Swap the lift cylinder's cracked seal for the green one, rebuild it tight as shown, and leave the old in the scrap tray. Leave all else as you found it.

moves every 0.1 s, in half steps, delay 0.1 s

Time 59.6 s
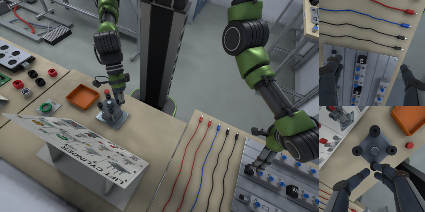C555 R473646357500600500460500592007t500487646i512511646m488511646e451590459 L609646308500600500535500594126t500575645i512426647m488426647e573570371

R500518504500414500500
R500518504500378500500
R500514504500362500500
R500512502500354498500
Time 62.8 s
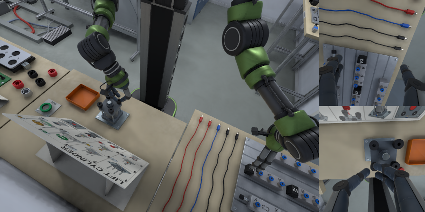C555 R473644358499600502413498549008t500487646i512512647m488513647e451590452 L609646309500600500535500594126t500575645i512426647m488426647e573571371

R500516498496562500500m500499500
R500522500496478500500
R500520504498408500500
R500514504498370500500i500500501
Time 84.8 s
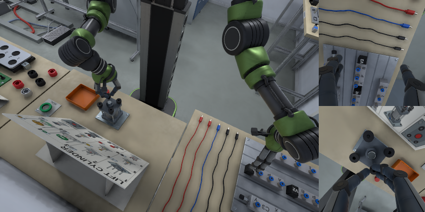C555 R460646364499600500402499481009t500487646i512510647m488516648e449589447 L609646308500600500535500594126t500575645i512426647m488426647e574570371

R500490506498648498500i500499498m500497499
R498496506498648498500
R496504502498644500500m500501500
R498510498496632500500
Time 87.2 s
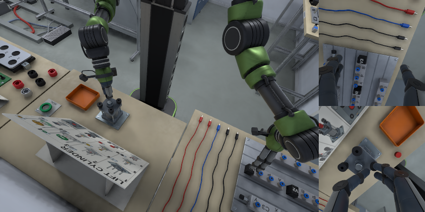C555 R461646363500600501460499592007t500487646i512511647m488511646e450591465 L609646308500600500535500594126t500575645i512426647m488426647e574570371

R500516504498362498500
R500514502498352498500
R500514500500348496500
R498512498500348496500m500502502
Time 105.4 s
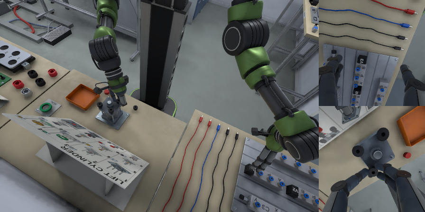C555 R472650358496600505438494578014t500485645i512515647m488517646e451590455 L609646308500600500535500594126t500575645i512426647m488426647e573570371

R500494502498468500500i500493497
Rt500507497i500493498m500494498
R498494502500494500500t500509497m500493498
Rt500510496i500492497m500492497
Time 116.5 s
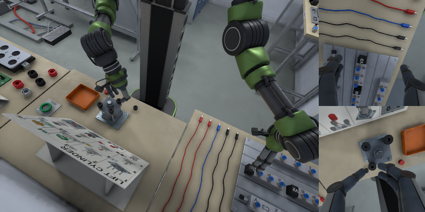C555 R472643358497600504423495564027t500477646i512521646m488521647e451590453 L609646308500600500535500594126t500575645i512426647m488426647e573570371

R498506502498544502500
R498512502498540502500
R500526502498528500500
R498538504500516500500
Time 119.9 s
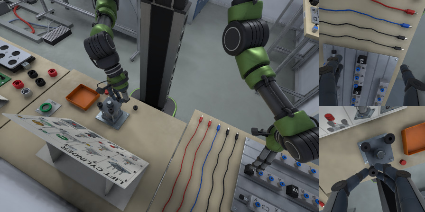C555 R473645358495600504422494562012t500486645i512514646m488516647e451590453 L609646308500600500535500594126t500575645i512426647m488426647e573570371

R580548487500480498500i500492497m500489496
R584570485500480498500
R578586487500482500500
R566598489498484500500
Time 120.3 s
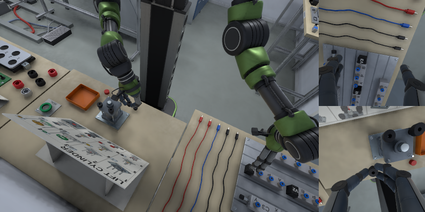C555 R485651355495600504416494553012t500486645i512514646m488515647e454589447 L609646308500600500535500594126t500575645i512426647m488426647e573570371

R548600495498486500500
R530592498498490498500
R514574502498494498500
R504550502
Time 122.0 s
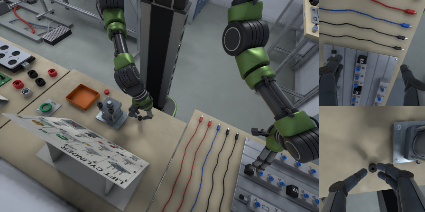C555 R495669353495600503410494543023t500480646i512519646m488521647e458587439 L609646308500600500535500594126t500575645i512426647m488426647e573570371

R444386489500470500500t500499500
R420396483500464500500
R402412479502460500500
R392436477502456500500
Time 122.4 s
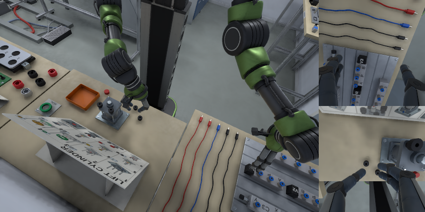C555 R487650351495600501404495529027t500477646i512521646m488522646e455587440 L609646308500600500535500594126t500575645i512426647m488426647e573570371

R392460477502454502500
R412490483500458502500
R438514489500466500500
R466534496500478500500
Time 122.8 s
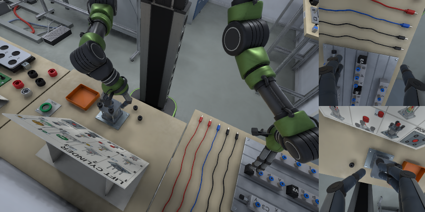C555 R470642347494600500400494503027t500477646i512521646m488522646e451586434 L609646308500600500535500594126t500575645i512426647m488426647e573570371

R484544500
R496534502
hold
hold
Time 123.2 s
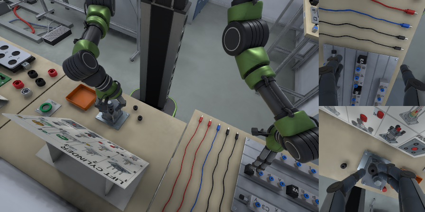C555 R466649346494600499400494494027t500477646i512521646m488522646e450585432 L609646308500600500535500594126t500575645i512426647m488426647e573571371

R498500502
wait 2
R500500502t500505500i500496500m500496500
R500502502
Rt500505500i500496500m500496500
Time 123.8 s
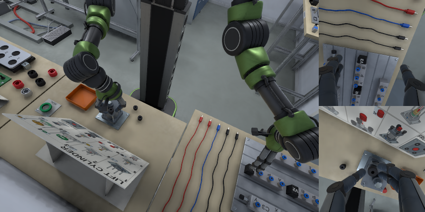C555 R466649346494600499400494494025t500478646i512521646m488521646e450585432 L609646308500600500535500594126t500575645i512426647m488426647e573570371

Rt500505500i500496500m500496500
Rt500505500i500496500m500496500
R498500504500498500500t500503500i500496500m500496500
R498498504500484500500t500500499i500495500m500501500
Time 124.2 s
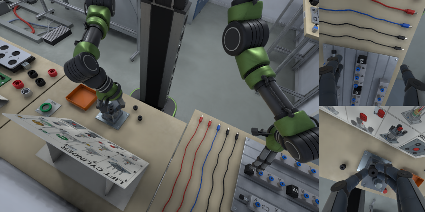C555 R466650346494600499400494494015t500484646i512516646m488517647e450585432 L609646308500600500535500594126t500575645i512426647m488426647e573570371

R498498504500468500500t500504498i500498499m500498499
R498498504500456500500t500509497i500496498m500495498
R500496504500454500500t500510497i500496498m500494498
R500494504500466500500t500508498m500495499
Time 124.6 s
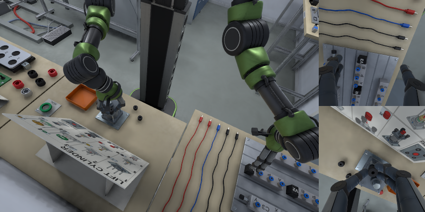C555 R466650346494600498402494479014t500485645i512515647m488516646e450584430 L609646308500600500535500594126t500575645i512426647m488426647e573570371

Rt500508497i500495498m500494498
Rt500507497i500494498
R498496502
hold
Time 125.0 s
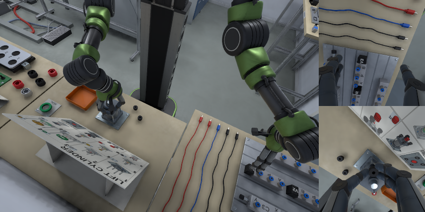C555 R466649346495600498407494465013t500486645i512515646m488517647e450583428 L609646308500600500535500594126t500575645i512426647m488426647e573571371

hold
hold
R498484502
R498470502500502500500
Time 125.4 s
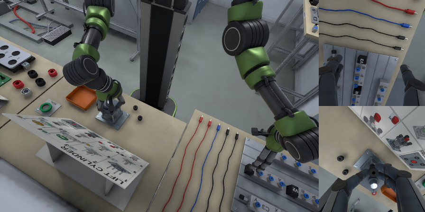C555 R466649346494600498407494465013t500486645i512515646m488517646e450583428 L609646308500600500535500594126t500575645i512426647m488426647e573570371

R502466502500510500500
R510472500500520500500
R522486494500530500500
R534498488500536500500
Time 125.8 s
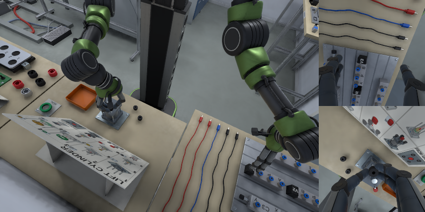C555 R467644346494600498404494471013t500486645i512515646m488517646e451584428 L609646308500600500535500594126t500575645i512426647m488426647e573570371

R544510485500542500500
R550522481500544500500
R554532479500544498500
R556542479498544498500i500493497m500493497
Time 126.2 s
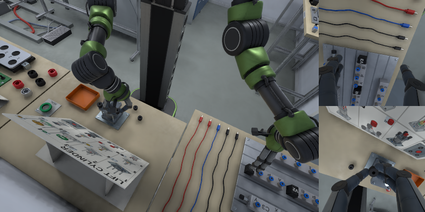C555 R475646343493600500400493496013t500486645i512515646m488517646e452583428 L609646308500600500535500594126t500575645i512426647m488426647e573570371

R556552479498544500500t500509497i500492497m500492497
R554562481498544500500m500491497
R550574483498544500500t500510496i500492497
R544584485498544500500
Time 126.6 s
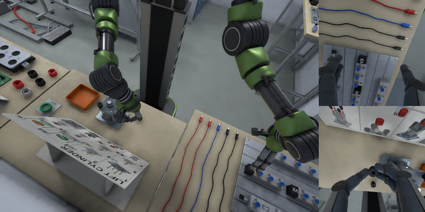C555 R484656338494600502403493522012t500486645i512515646m488516646e456582426 L609646308500600500535500594126t500575645i512426647m488426647e573571371

R532588488498538500500
R520584494498530500500
R510566498498520500500
R502546502
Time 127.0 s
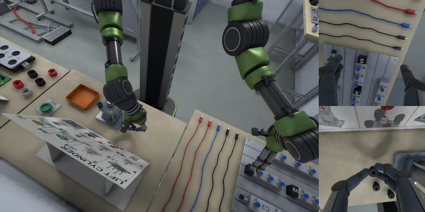C555 R490671336494600504410493542012t500486645i512515646m488516646e459579420 L609646308500600500535500594126t500575645i512426647m488426647e573571371

hold
R498508504
hold
hold
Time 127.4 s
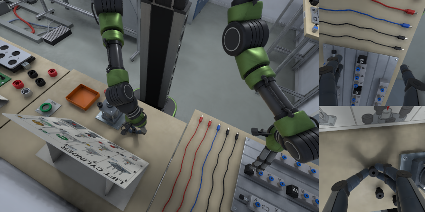C555 R490675336494600503411493545012t500486645i512515646m488516646e460577417 L609646308500600500535500594126t500575645i512426647m488426647e573571371

hold
Rt500505499i500496499m500496499
R500496502t500499500i500499500m500499500
R500494502t500499500i500502500m500501500
R498490502t500498500i500503500m500503500
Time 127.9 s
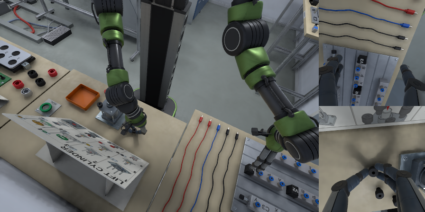C555 R490675336494600503411493545013t500485646i512515646m488516646e460577417 L609646308500600500535500594126t500575645i512426647m488426647e573571371

R498478504t500497500i500504500m500504500
R498462504t500494500i500505500m500505500
R494438504
R486418508m500501500
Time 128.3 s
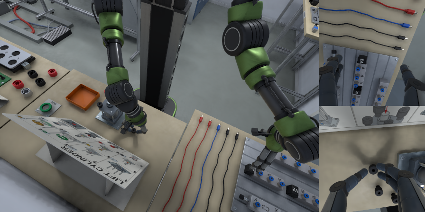C555 R490672336494600503411493545021t500481646i512519646m488520646e460579419 L609646308500600500535500594126t500575645i512426647m488426647e573571371

R468404516500502500500
R450400523500504500500t500499500
R432406533500506500500
R418418539500506500500
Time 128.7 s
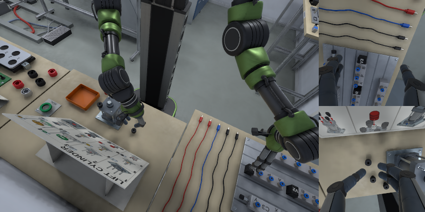C555 R486657338494600502411494546026t500478646i512521646m488522646e457583428 L609646308500600500535500594126t500575645i512426647m488426647e573571371

R405432543502506500500
R397446545502506500500
R393462547502506500500
R395480547502506500500
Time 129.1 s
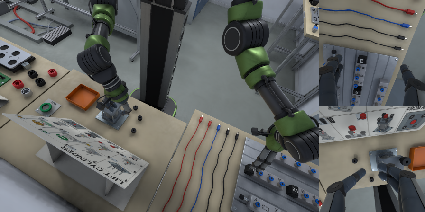C555 R471644344495600502413494549027t500477646i512521646m488522646e452587438 L609646308500600500535500594126t500575645i512426647m488426647e573570371

R411500541
R434518531500504502500
R460536520
R482544508
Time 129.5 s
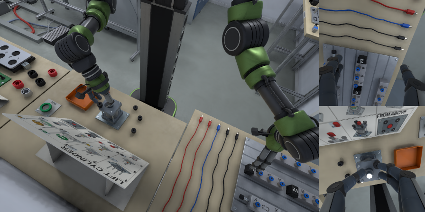C555 R455643351495600503414494551027t500477646i512521646m488522646e448589445 L609646308500600500535500594126t500575645i512426647m488426647e573570371

R494534504500502500500
hold
hold
R498500504500500500500
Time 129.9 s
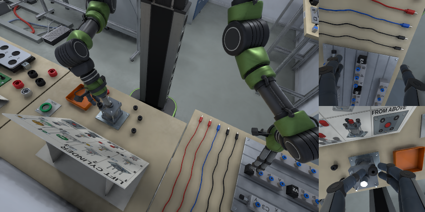C555 R453649352495600503415494552027t500477646i512521646m488522646e448589446 L609646308500600500535500594126t500575645i512426647m488426647e574570371

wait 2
R500500502t500505500i500495500m500495500
hold
Rt500505500m500495500
R500500502500498500500t500505500i500495500m500495500
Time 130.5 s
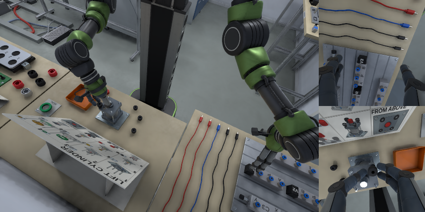C555 R453649352495600503415494552020t500481646i512518646m488518647e448589446 L609646308500600500535500594126t500575645i512426647m488426647e573570371

R500500502500484500500t500505500i500495500m500495500
R500498504500468500500t500501500i500495500m500499500
R500498504500456500500t500504498i500498499m500497499
R500496504500454500500t500508496i500495497m500494497
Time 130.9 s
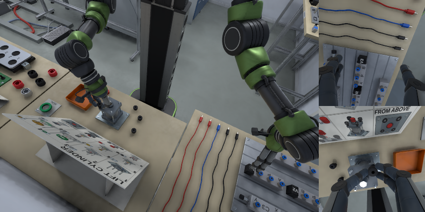C555 R453649352494600503411494545015t500484646i512515647m488516647e448589445 L609646308500600500535500594126t500575645i512426647m488426647e573570371

R500496502500466500500t500510496i500494497m500493497
R498494502t500507497i500495498m500494498
Ri500494498
hold
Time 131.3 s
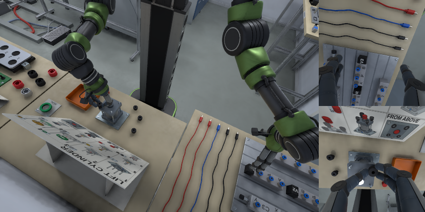C555 R453649352494600502404493525013t500485645i512515646m488515646e448588442 L609646308500600500535500594126t500575645i512426647m488426647e573570371

hold
Rt500507498
hold
Rm500493498
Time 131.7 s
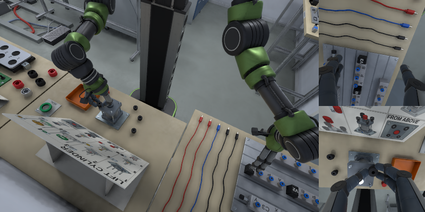C555 R453649352494600502403494525013t500485645i512515646m488515646e448588442 L609646308500600500535500594126t500575645i512426647m488426647e573570371

Rt500508497
Ri500493498
R500492504
R500480504m500493497
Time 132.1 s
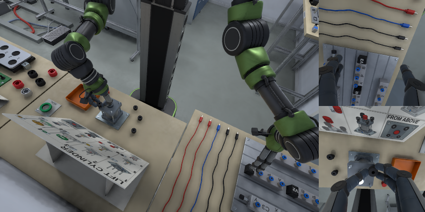C555 R453649352494600502403493525013t500485645i512515646m488515646e448588442 L609646308500600500535500594126t500575645i512426647m488426647e573570371

R492470512t500509497i500493497
R478468526500504500500m500492497
R457478551500508498500
R439490577500510498500
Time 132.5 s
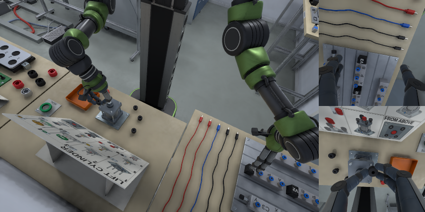C555 R452645353494600502404494526012t500485645i512515646m488515646e447588443 L609646308500600500535500594126t500575645i512426647m488426647e573570371

R423504595500510500500
R417514603500510500500
R413522605500510502500
R415528605500508502500
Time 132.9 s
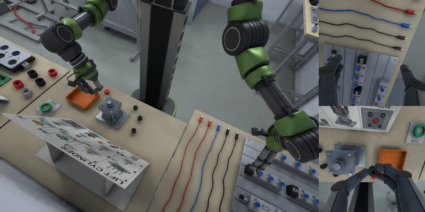C555 R440645367495600502405495531012t500485645i512515646m488515646e448590456 L609646308500600500535500594126t500575645i512426647m488426647e573570371

R415532605502508502500
R417538603502508500500
R417544601502508500500
R419552601500508502500
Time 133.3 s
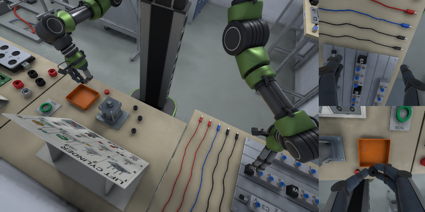C555 R426650385495600502407495536012t500485645i512515646m488515646e451591468 L609646308500600500535500594126t500575645i512426647m488426647e574570371

R421560597500508502500
R425570593502508502500
R437580577502508502500
R453586557502508502500
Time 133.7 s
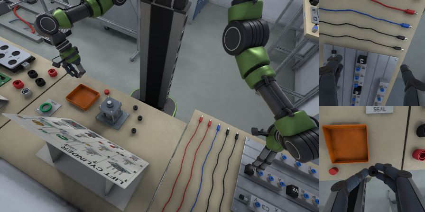C555 R413660401495600502409495541012t500485645i512515646m488515646e456590471 L609646308500600500535500594126t500575645i512426647m488426647e574570371

R472578536
R486558518500504502500
R494536508
hold
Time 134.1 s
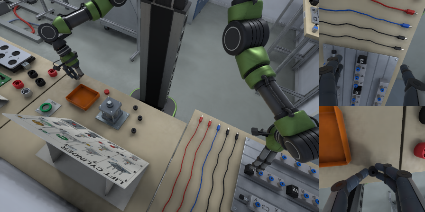C555 R406673409495600503410494544012t500485645i512515646m488515646e456590469 L609646308500600500535500594126t500575645i512426647m488426647e574570371

hold
hold
Rt500507497i500494498m500494498
R500498502t500502499i500498499m500498499
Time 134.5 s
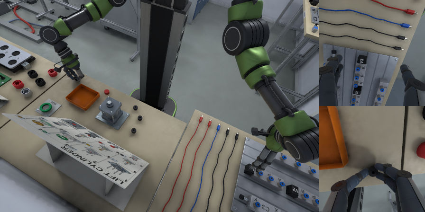C555 R406675409494600503411494544012t500485645i512515646m488515646e455590469 L609646308500600500535500594126t500575645i512426647m488426647e574570371

R500496502t500499500i500501500m500501500
R500492502t500498500i500502500m500502500
R498480502t500497500i500503500m500503500
R502466502t500496500i500504500m500504500
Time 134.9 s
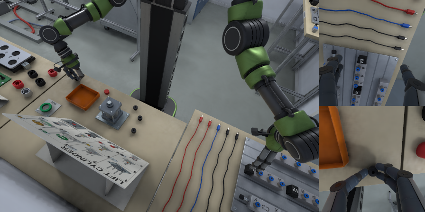C555 R406674409494600503411494544017t500483645i512517646m488517646e455590469 L609646308500600500535500594126t500575645i512426647m488426647e574570371

R514448500t500488500i500512500m500512500
R530434496500500498500t500481500i500520500m500519500
R550422483t500475500i500525500m500525500
R568416467t500476500i500523500m500524500
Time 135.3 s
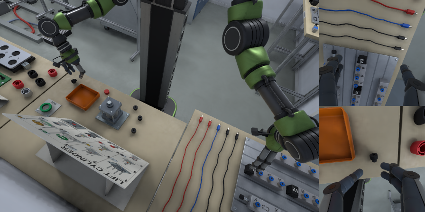C555 R409665408495600503411494545046t500468646i512532646m488531647e458590472 L609646308500600500535500594126t500575645i512426647m488426647e574570371

R579416451498500498500m500516500
R585418441498500496500
R585424433
R587430429498500496500
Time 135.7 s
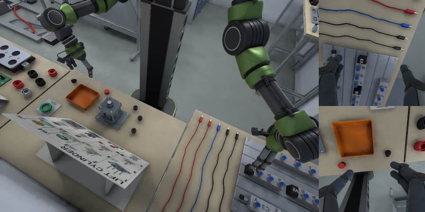C555 R423651400495600503411495545085t500448646i512550646m488550647e459589477 L609646308500600500535500594126t500575645i512426647m488426647e574570371

R587438423498500496500
R589444421
R589452415498500496500
R589460411
